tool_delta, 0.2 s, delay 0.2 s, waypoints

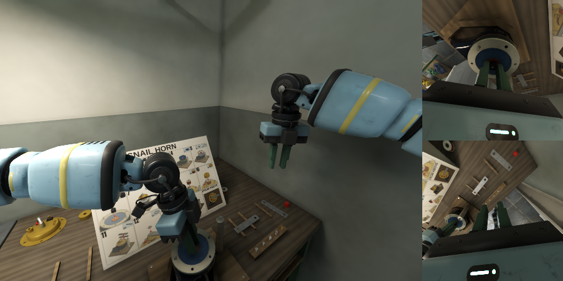R 194 215 390, 0 100 1, 100 0 0, 22. L -44 366 261, 29 95 -6, 20 0 98, 17. Base. Camera 467, 0 34 94, 100 0 0

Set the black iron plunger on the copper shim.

R500501500500499500500 L500500500500501501510 B500500500
